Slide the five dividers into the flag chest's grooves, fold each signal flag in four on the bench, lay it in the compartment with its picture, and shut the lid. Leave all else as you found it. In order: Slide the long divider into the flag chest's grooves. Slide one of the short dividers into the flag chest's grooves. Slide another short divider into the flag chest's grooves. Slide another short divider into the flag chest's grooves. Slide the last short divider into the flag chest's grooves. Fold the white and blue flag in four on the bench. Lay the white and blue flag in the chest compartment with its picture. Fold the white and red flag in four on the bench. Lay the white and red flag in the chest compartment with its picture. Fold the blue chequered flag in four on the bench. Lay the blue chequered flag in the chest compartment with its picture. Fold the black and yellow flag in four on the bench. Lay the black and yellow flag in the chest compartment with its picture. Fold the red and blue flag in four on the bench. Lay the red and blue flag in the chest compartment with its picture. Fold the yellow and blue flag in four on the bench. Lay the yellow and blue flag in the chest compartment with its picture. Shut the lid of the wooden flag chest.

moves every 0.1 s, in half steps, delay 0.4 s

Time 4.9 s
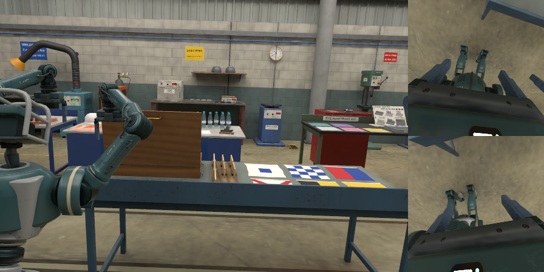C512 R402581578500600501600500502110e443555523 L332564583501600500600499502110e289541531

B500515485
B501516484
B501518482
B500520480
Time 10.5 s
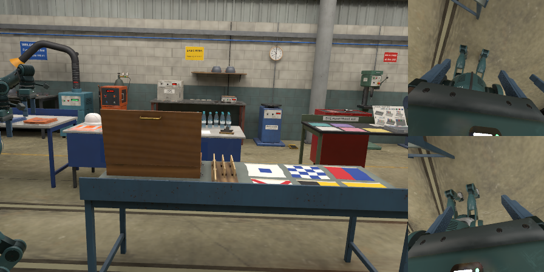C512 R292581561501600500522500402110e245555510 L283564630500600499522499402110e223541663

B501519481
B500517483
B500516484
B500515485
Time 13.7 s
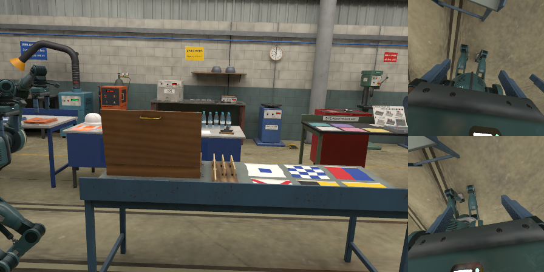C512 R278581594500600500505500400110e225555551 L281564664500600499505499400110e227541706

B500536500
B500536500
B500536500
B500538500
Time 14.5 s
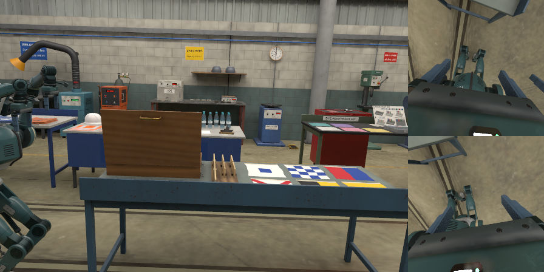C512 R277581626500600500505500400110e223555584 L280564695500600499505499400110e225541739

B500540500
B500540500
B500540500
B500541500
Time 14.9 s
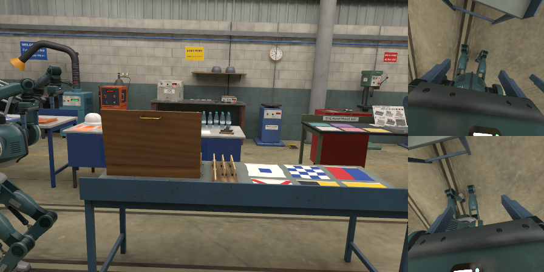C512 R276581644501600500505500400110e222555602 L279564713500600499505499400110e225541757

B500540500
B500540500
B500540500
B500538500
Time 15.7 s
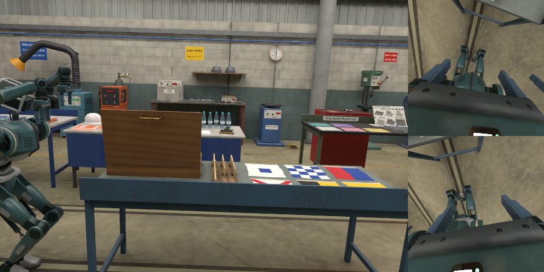C512 R274581679501600500505500400110e221555637 L277564748500600499505499400110e223541792

B500535501
B500534500
B500532500
B500530500
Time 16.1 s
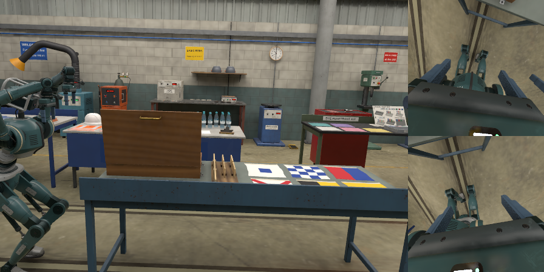C512 R273581693501600500505500400110e220555649 L277564762500600499505499400110e223541804

B500529500
B500528500
B500527500
B500525500
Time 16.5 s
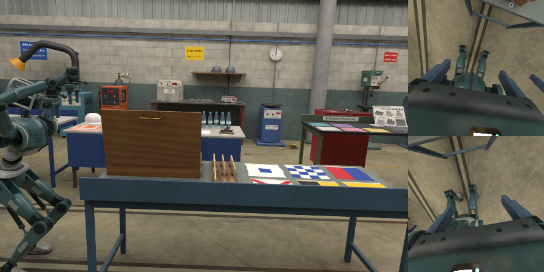C512 R273581708500600500505500400110e219555664 L276564777500600499505499400110e222541819

B500524500
B500521500
B500519500
B500518500
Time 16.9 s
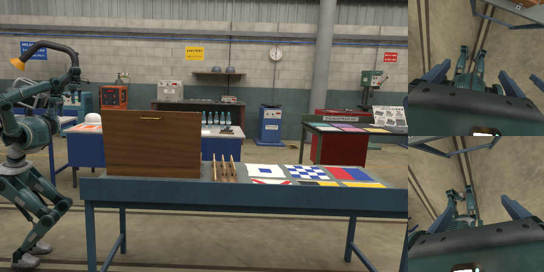C512 R272581720501600500505500400110e219555676 L275564790500600499505499400110e221541831

B500516500
B500514500
B500512500
B500510500
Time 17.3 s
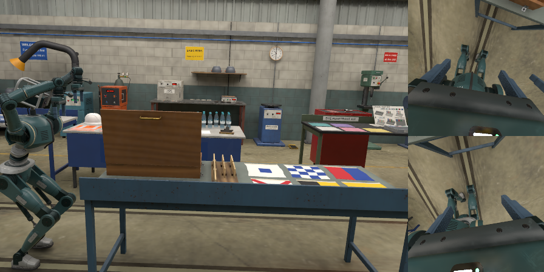C512 R272581730501600500505500400110e218555686 L275564799500600499505499400110e221541841

B500508500
B500505500
B500503500
hold
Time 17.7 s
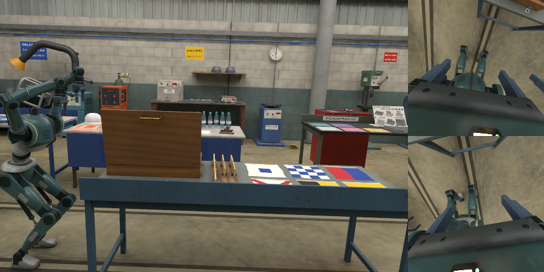C512 R271581736501600500505500400110e218555692 L275564805500600499505499400110e220541847

B500501499
B500502498
B500504496
B500506494
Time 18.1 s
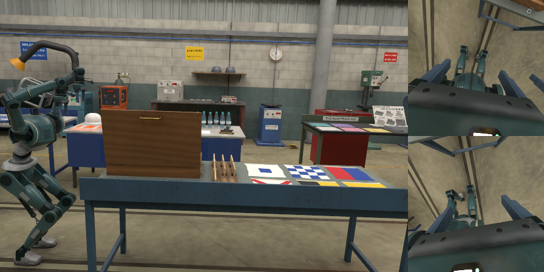C512 R271581738501600500505500400110e218555695 L275564808500600499505499400110e220541850

B500508492
B500509491
B500511490
B500512488
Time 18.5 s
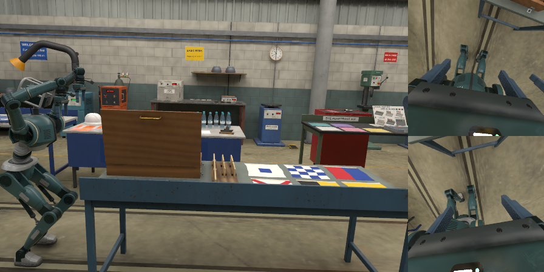C512 R271581739500600500504500400110e217555695 L275564808500600499505499400110e221541850

B500514486
B500515485
B501517484
B501518482
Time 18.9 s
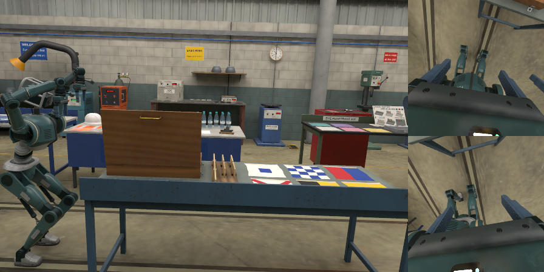C512 R269581740500600500502500400110e214555698 L275564809500600499502499400110e222541853

B500520480
B500521479
B500522478
B501523477
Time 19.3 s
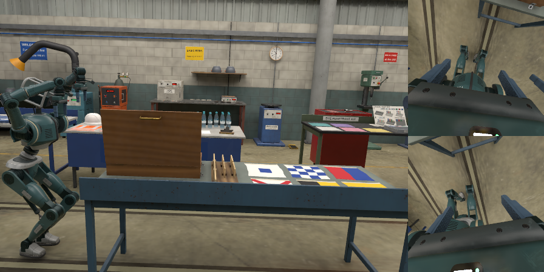C512 R266581744501600500496500400110e208555705 L275564813500600499497499400110e225541860

B501525475
B501527473
B500528472
B501529471
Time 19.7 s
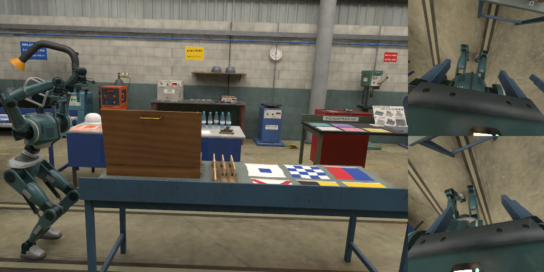C512 R262581747501600500491500400110e203555711 L275564816500600499491499400110e228541865

B501530470
B501531469
B501533468
B501534467
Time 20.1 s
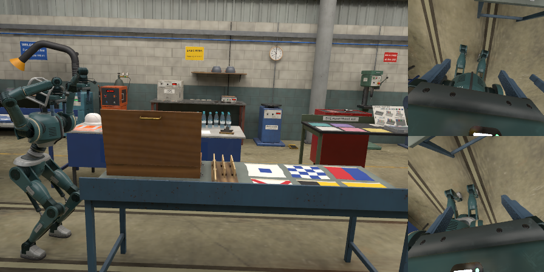C512 R258581753500600500483500401110e196555722 L276564820500600499483499401110e233541873

B501534467
B501535465
B501536464
B501536463
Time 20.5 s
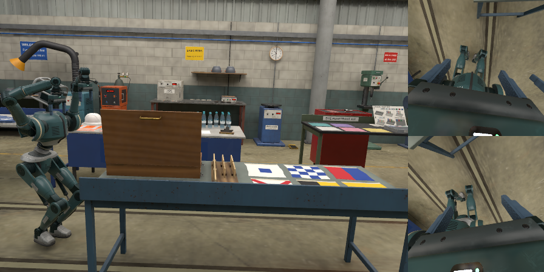C512 R253581760501600500474500404110e189555735 L278564825500600499474499403110e240541882

B501537463
B501538462
B502538462
B502539462
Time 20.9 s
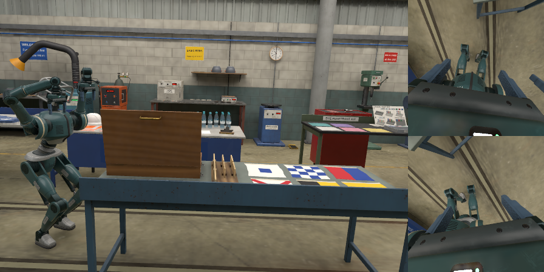C512 R249581769500600500464500407110e182555750 L280564830499600499464499407110e248541891

B501539461
B501540460
B501540460
B502541460
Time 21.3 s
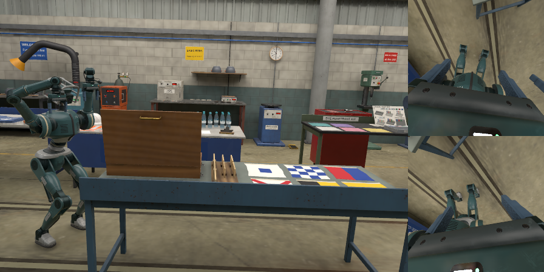C512 R245581779500600500452500412110e176555772 L284564837499600499452499412110e261541902

B502541460
B502540460
B501541459
B501541459
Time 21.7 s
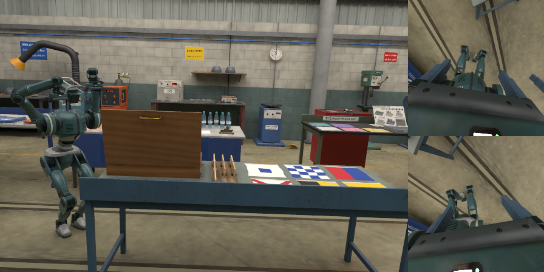C512 R242581789500600500443500418110e173555787 L287564841499600500443499418110e270541908

B501541459
B502541459
B502540460
B502540460
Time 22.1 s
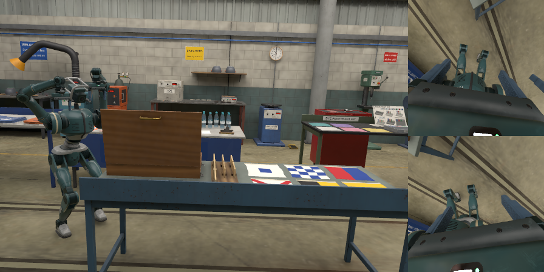C512 R241581801500600500432500427110e172555811 L293564847499600500432499427110e287541916

B501540461
B501540460
B501540460
B502539461
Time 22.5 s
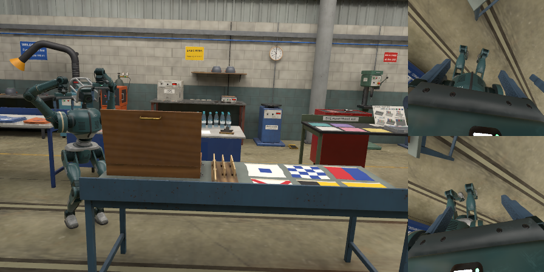C512 R241581811500600499424500435110e174555826 L298564851499600500425499434110e297541919

B502538462
B501537463
B501537463
B501536464
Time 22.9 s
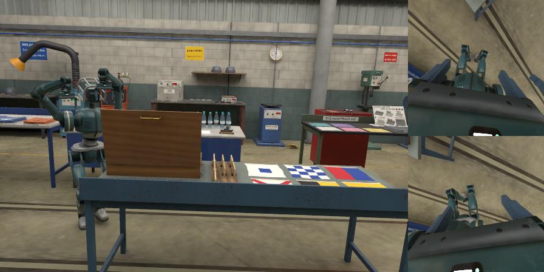C512 R242581821500600499417500444110e177555844 L303564855499600500417499444110e311541922

B501535466
B501534466
B501534466
B501532468
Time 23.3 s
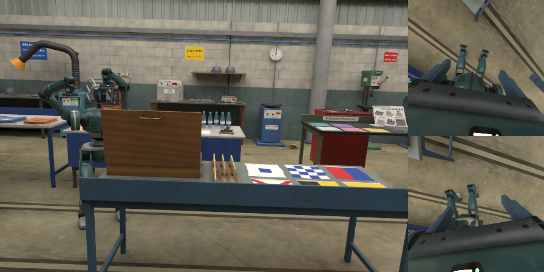C512 R245581831500600499411500454110e183555862 L309564857499600500411499454110e325541924

B501531469
B501530470
B501530471
B501528472
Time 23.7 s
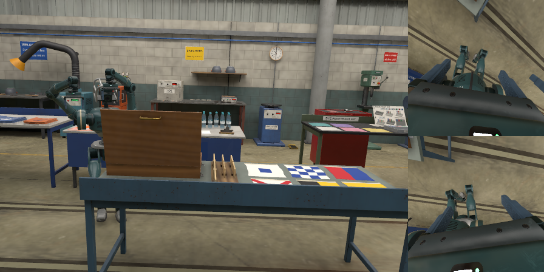C512 R248581840500600499407500464110e189555877 L315564859499600500407499463110e337541924

B500526473
B500525475
B500525476
B501523478
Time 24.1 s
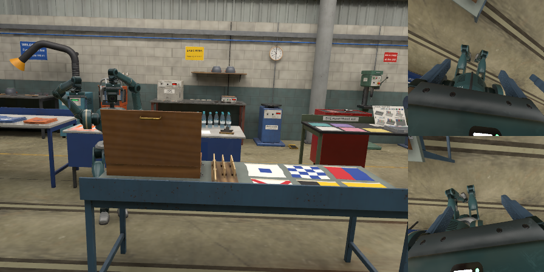C512 R252581848500600499404500472110e196555889 L320564860499600500404499472110e348541923

B501521479
B501520480
B500519481
B500517483
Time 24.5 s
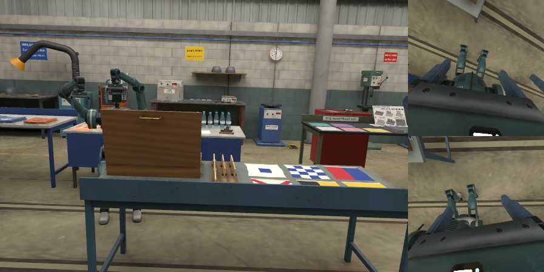C512 R255581854500600499402500480110e203555900 L324564861499600500402499480110e357541921

B500515484
B500514486
B500512488
B500511490
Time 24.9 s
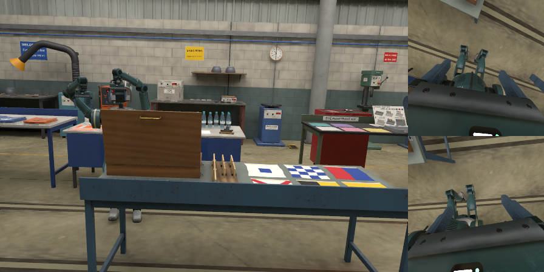C512 R258581858500600499401500486110e209555907 L328564861499600500401499486110e364541919

B500509491
B500508492
B500506494
B500504496
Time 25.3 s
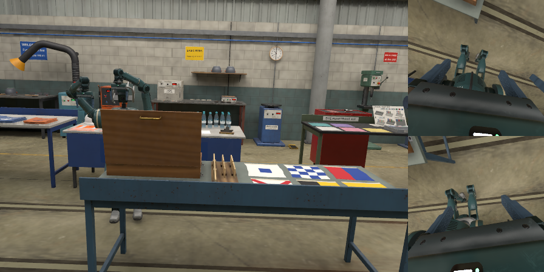C512 R260581861500600499400500490110e214555912 L330564861499600500401499490110e369541917

B500503497
hold
B501502500
B502505500
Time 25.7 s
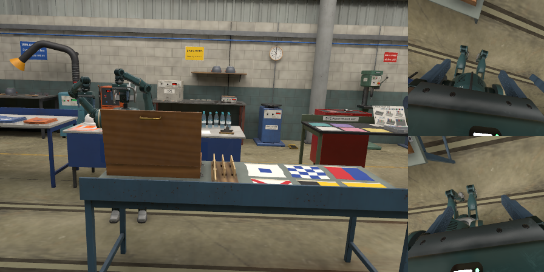C512 R262581863500600499400500493110e216555915 L331564861499600500400499492110e372541917

B503509500
B504513500
B505516500
B506520500
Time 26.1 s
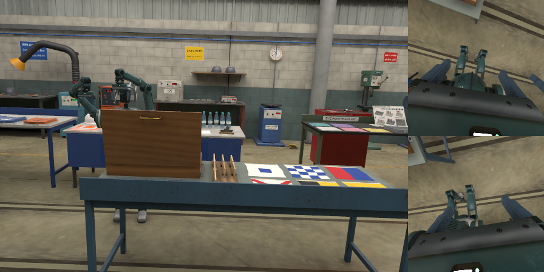C512 R262581863500600499400500493110e218555915 L332564861499600500400499493110e373541916

B507522501
B508526501
B509528500
B510531500
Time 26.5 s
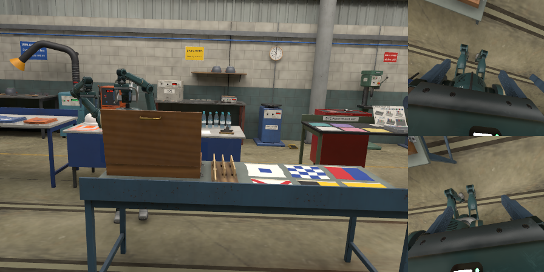C512 R267581862500600499400500493110e223555914 L337564860499600500400499493110e378541915

B511533500
B511535500
B511536500
B512537500
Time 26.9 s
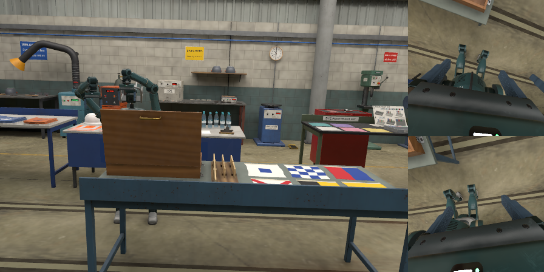C512 R279581859500600499400500493110e234555911 L348564857499600500400499493110e389541912

B512538500
B512538501
B512539501
B512539500
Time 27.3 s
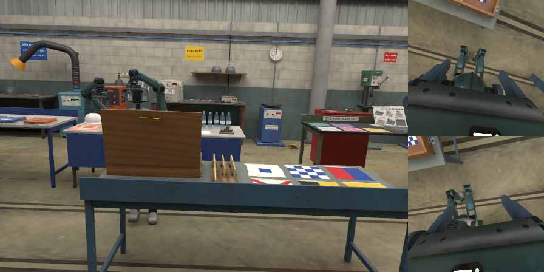C512 R294581855500600499400500493110e249555908 L363564854499600500400499493110e404541909

B512538500
B512537500
B512535500
B511534500
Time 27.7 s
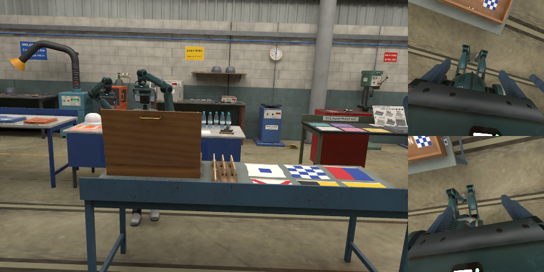C512 R314581851500600499400500493110e271555902 L383564849499600500400499493110e426541904

B510532500
B509530501
B509527501
B508524500
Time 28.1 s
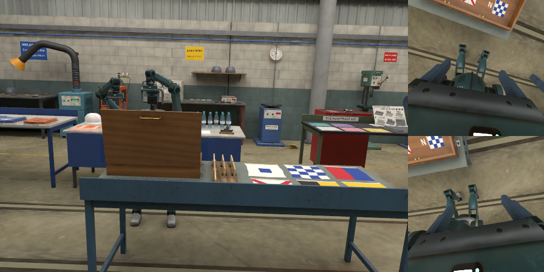C512 R328581847500600499400500493110e283555899 L397564845499600500400499493110e438541900

B507521500
B506518500
B505515500
B503511500
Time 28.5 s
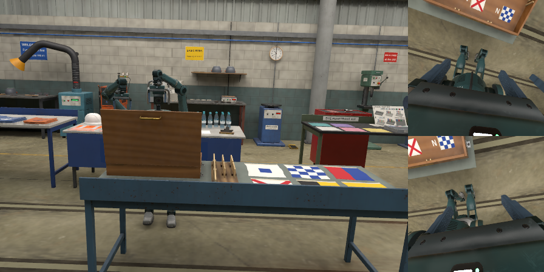C512 R342581844500600499400500493110e296555896 L411564842499600500400499492110e451541897

B502507500
B501504500
hold
hold
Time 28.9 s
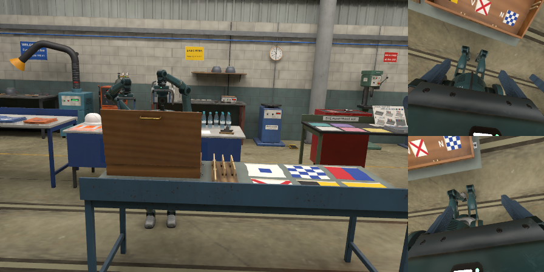C512 R351581841500600500400500493110e306555894 L420564840499600500400499492110e461541895

hold
hold
R500494500e500494500 L500494500e500494500
R500484500e500484500 L500484500e500484500
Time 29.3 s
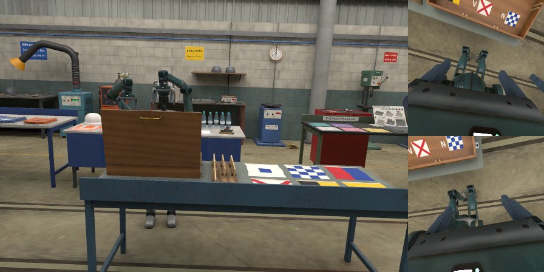C512 R352581841500600500400500493110e307555893 L421564840499600500400499492110e462541895

R500474500e500472500 L500474500e500472500
R500464500e500464500 L500466500e500464500
R500456500e502458501 L500456500e498460499
R500448500e504454500 L500448500e495460496
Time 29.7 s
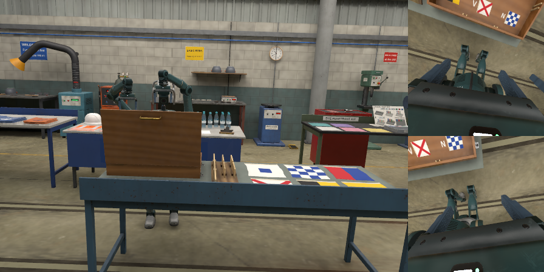C512 R352580841500600500400500493110e307555893 L421564840499600500400499492110e462541895

R500450500e503456499 L500450500e497460496
R502458501e501458498 L500458500e501460498
R500460500e500460500 L500460500e500460500
R500460500e500460500 L500458500e500460500
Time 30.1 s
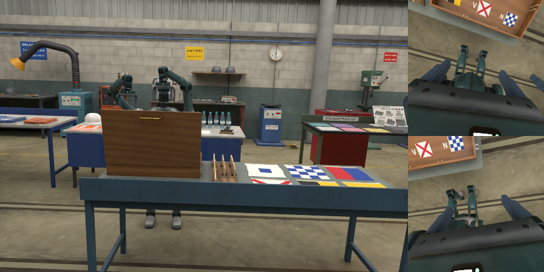C512 R352571841500600499400500493110e307545894 L421555840499600500400499492110e461531894

R500462500e500460500 L500462500e500460500
R500460500e500460500 L500462500e500460500
R500460500e500460500 L500460500e502460501
R500460500e500460500 L500458500e500460500
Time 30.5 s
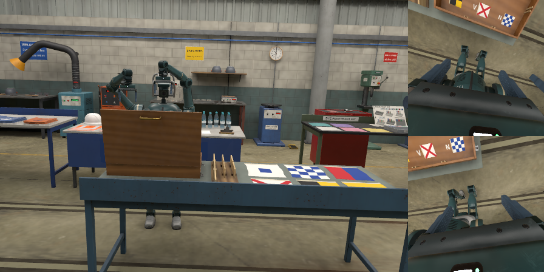C512 R352562841500600500400500493110e307538893 L421546840499600500400499492110e461525894

R500462500e500460500 L500462500e500460500
R500460500e500460500 L500460500e500460500
R500462500e500460500 L500462500e502460501
R500460500e500460500 L500462500e500460500
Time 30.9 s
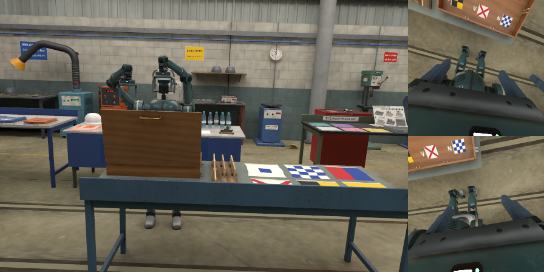C512 R352553841500600500400500493110e307527893 L421536840499600500400499492110e461514894

R500460500e500460500 L500460500e500460500
R500460500e500460500 L500458500e500460500
R500462500e498460499 L500462500e500458500
R500460500e498458499 L500460500e500458500
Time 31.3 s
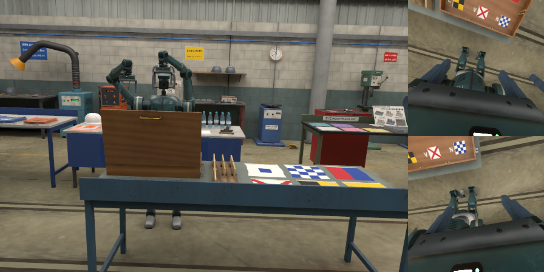C512 R352545841500600500400500493110e307520893 L421528840499600500400499492110e461507894

R500460500e500458500 L500458500e500458500
R500460500e500460500 L500460500e500458500
R500464500e498460499 L500466500e503458504
R500476500e496466500 L500476500e505460504
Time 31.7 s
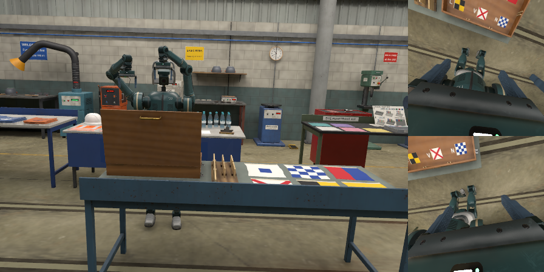C512 R352536841500600499400500493110e307512893 L421520840499600500400499492110e461498894

R500486500e496480500 L500484500e503476504
hold
hold
hold
